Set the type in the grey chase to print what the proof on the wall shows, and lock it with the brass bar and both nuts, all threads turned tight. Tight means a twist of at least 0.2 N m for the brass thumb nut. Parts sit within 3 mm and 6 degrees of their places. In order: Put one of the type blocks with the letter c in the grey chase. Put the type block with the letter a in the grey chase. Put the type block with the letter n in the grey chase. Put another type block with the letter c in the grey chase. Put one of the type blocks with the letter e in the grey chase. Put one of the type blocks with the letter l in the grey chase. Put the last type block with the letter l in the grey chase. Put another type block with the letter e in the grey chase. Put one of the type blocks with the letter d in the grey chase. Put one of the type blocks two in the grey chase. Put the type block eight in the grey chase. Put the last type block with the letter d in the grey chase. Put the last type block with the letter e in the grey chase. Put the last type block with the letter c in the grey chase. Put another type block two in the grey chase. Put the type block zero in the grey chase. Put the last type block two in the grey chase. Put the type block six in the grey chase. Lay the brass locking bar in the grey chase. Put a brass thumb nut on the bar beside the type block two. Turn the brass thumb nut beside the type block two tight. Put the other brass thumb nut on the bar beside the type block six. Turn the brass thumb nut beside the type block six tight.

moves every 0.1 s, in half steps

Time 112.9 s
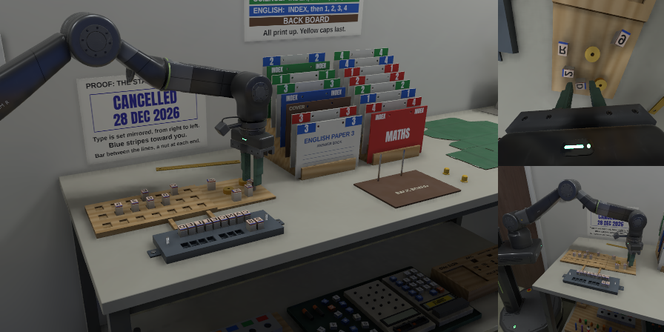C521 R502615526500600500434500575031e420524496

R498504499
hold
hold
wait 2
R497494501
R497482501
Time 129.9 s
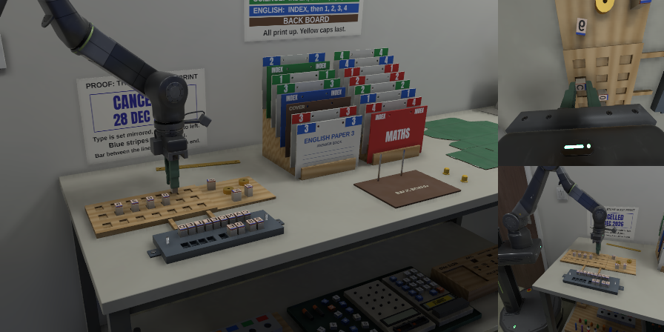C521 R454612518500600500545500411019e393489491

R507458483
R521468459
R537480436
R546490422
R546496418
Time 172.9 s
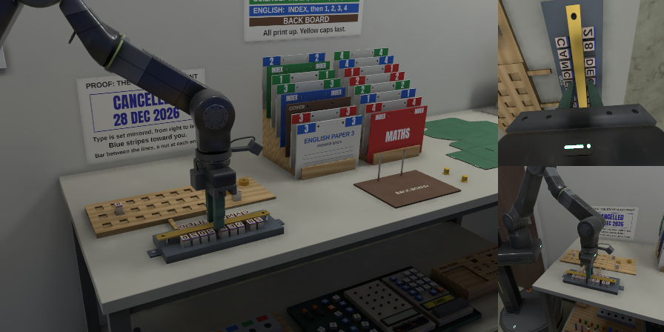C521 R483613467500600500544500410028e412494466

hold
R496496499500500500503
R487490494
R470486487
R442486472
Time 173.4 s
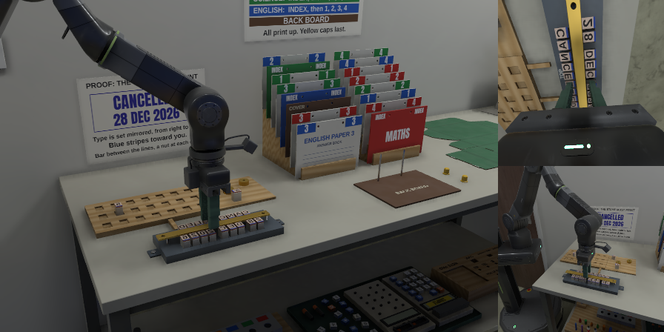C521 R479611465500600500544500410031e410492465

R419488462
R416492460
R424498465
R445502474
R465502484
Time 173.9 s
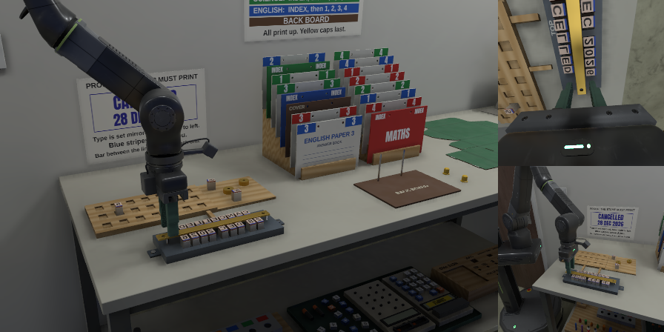C521 R461611456501600500544500410031e400483460

R483502493
hold
hold
R497498501500498500500
hold
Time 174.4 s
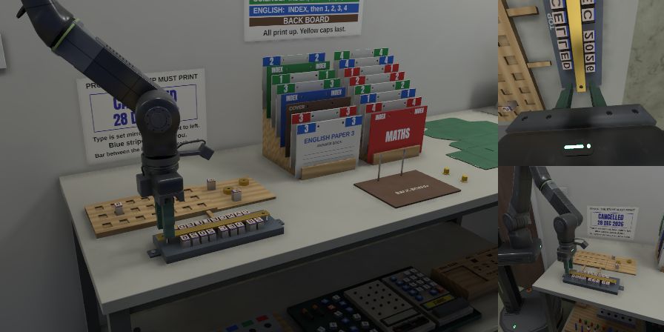C521 R460611456500600500544500410031e399482460

hold
R500504500
R500510500
R497510501
R497506501
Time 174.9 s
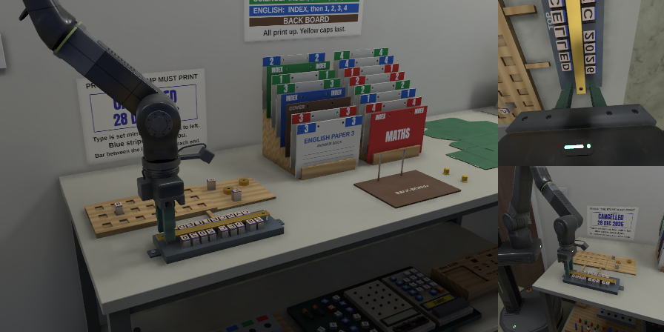C521 R460613456500600500545500411031e400483460

R497502501
hold
R497498501500500500469
hold
hold
hold
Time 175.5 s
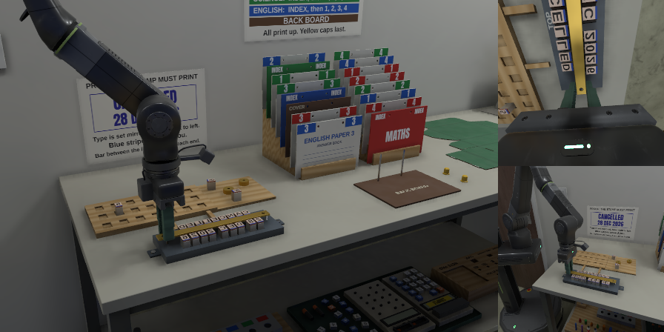C521 R460613456500600500545500411018e401483460

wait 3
R500498500
R503498502
R507498505
R507498505
R503500502
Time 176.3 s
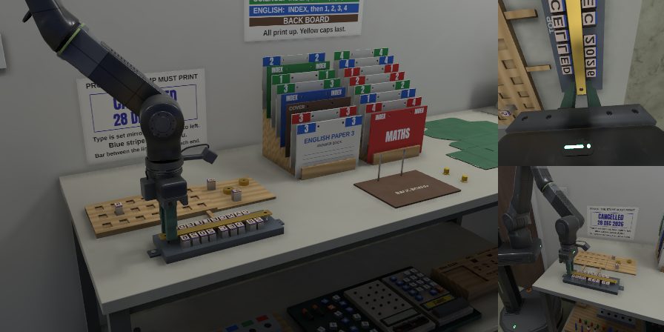C521 R461613457500600500545500411019e401484460

hold
R497502501
R497502501
R498504499
R498504499
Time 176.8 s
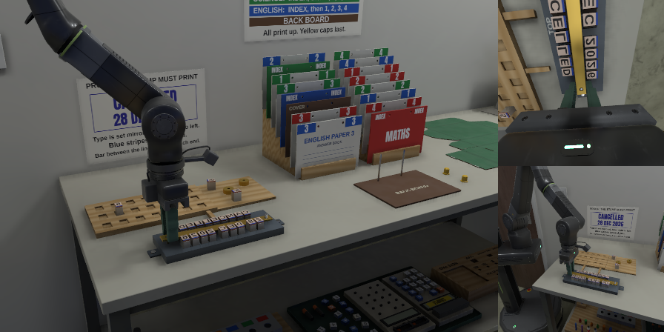C521 R462614457500600500545500411019e402485460

R498504499
R497504501
R497504501
R497504501
R497504501
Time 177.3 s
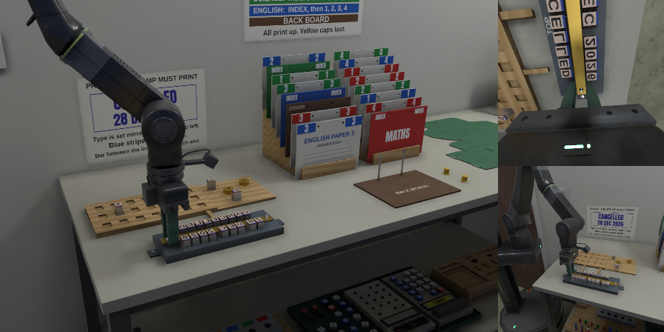C521 R462616457500600500545500411019e403485461

hold
R497502501
hold
R498502499
hold
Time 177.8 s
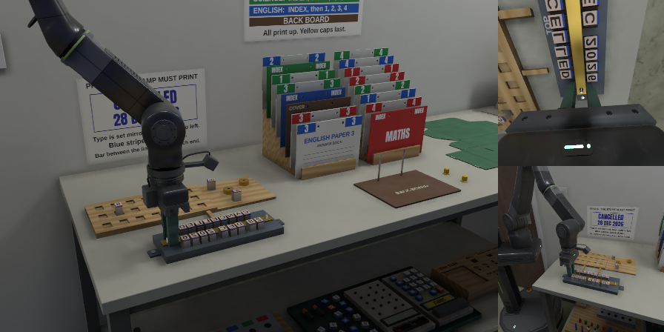C521 R462617457500600500545500410019e404486461

hold
R497500501500500500510
hold
hold
hold
R497494501
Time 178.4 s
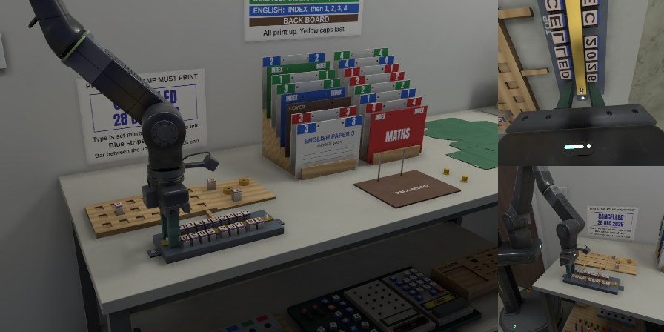C521 R462617457500600500545500411029e404486461

R496474499
R499456504500498500507
R510452528500478500500
R523462559500458500500
R529480578500448500500
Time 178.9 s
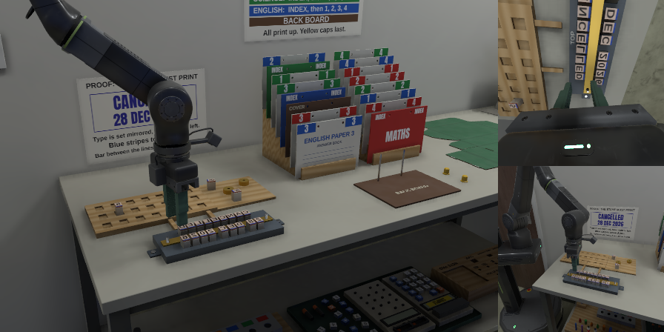C521 R465608465500600500562500422036e400483463

R533492583500448500500
R533498586500448500500
R533498586500446500500
R533498586500446500500
R532498585501448498500
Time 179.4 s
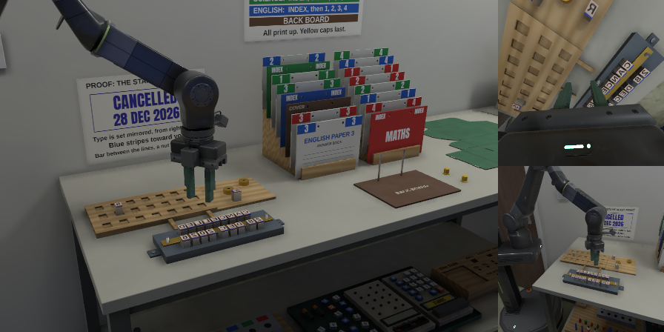C521 R475607488500600499592500461036e404489475

R532498585501448498500
R532498585500448500500
R532500585502448501500
R532500585503448499500
R531502579501448498500
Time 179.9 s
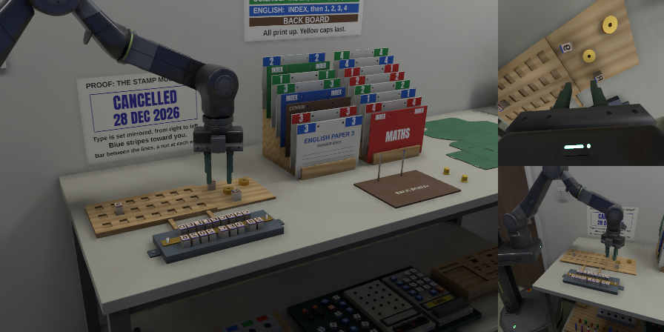C521 R484607511500600500600500509036e408499486

R528506572501448498500
R520512552500456500500
R512516532500466500500
R504510515501480498500
hold
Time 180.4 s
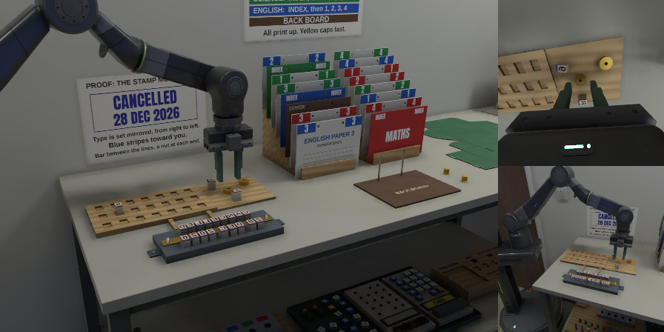C521 R488611522500600500592500540036e411508493

hold
R497500498500500500500
R498500499
hold
R497500501
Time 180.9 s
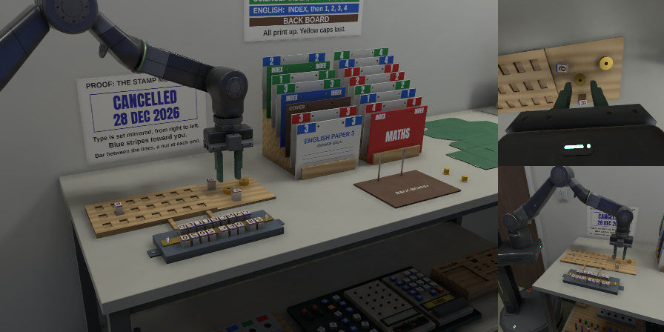C521 R488611522500600500592500540036e412508493

R496516499
R496534499
R498534499
R498522499501500498464
R498510499
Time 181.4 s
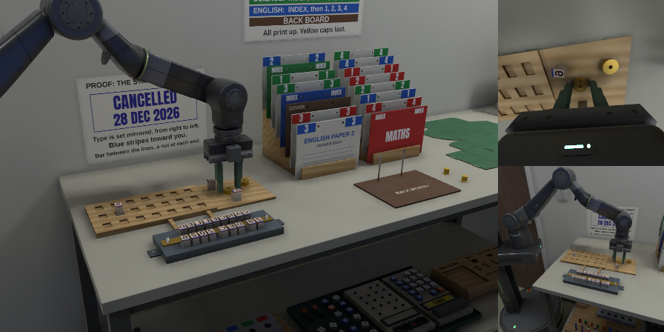C521 R488618522500600500592500540036e413511494

R497502501500500500500
hold
hold
hold
R498494499
R498480499
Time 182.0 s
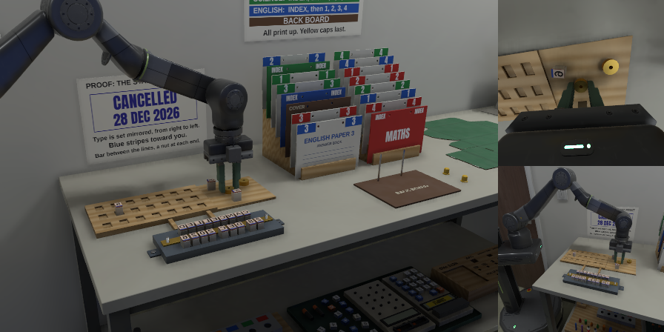C521 R488618522500600500592500540026e413511494

R498464499
R498454496
R502456489500496500500
R515464464500476500500
R528476442500454500500
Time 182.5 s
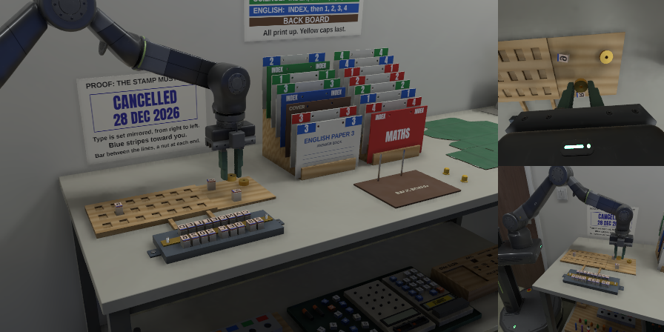C521 R491608517500600500586500551026e412506491

R534486429500444500500
R536494430500440500500
R535498432500440500500
R533500430500440500500
R531498429498440499500
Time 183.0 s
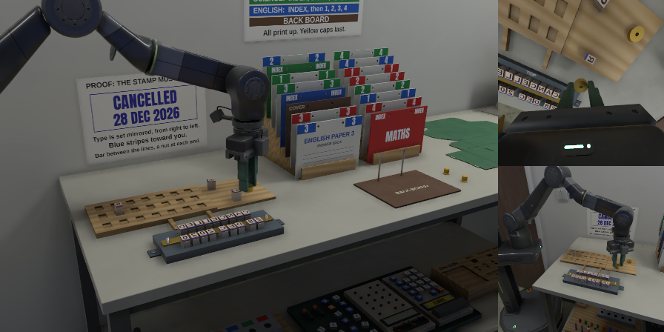C521 R501607498500600500547500589026e418508482

R534498429498440499500
R535500432501440498500
R534506433501442498500
R523512448500452500500
R513512467500464500500
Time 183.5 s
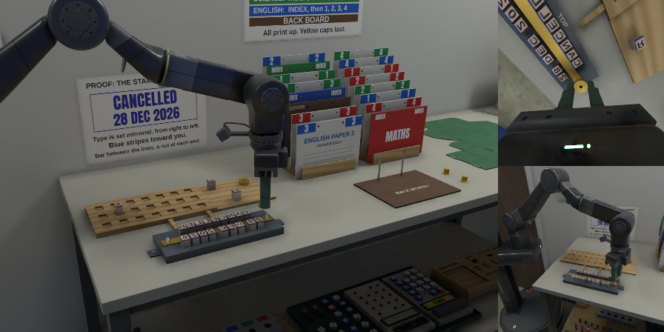C521 R509609482500600500502500600026e424512473

R505508486498480499500
R498502496498492499500
R497498501
hold
hold
hold
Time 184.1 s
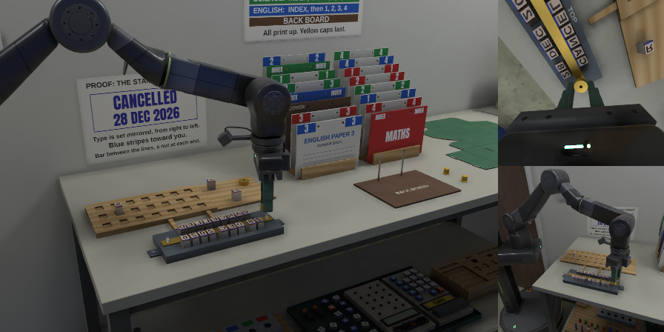C521 R510610481500600500492500600026e425514472

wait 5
R497498501
R501502503
R503506502502500501500
R502508501
R500508500
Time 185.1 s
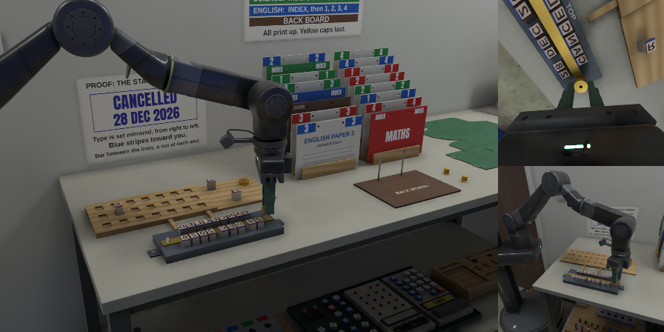C521 R511612481500600500492500600026e426515473

R497506501
R497506501
R497506501
R497510501
R497498501
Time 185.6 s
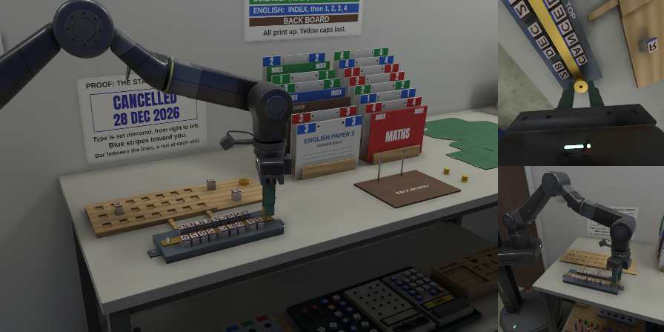C521 R511612481500600500492500600026e426516473

hold
hold
hold
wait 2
R497490498
R497484498499500497500
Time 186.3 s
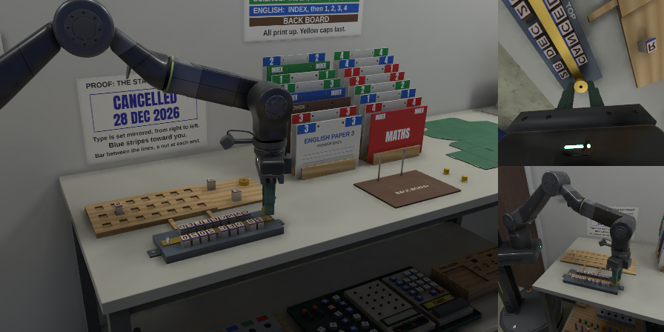C521 R511611481500600500492500600026e426515473

R497486501
hold
hold
hold
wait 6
R494500498
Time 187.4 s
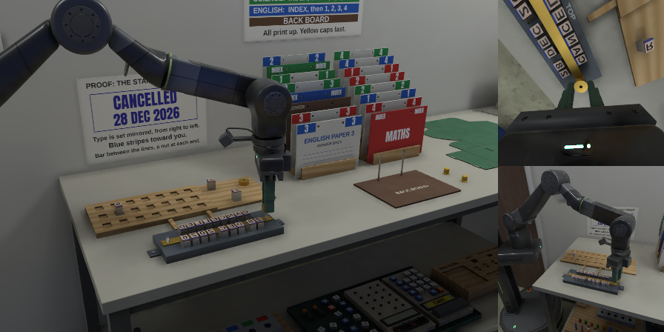C521 R511610481501600500492500600026e425514473

R491504496
R491506496
R497506498
R498506499
R497506501
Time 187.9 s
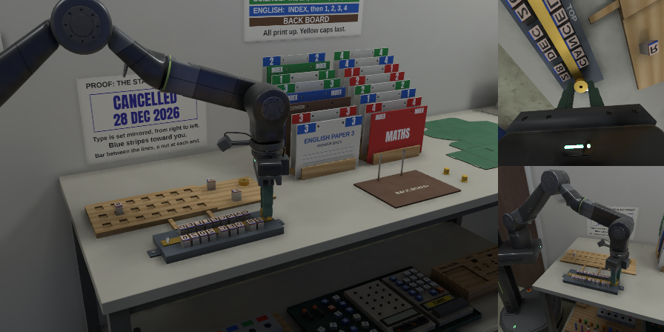C521 R510613480501600500492500600026e425514472

R497506501
R497506501
hold
R497500498
R497502498
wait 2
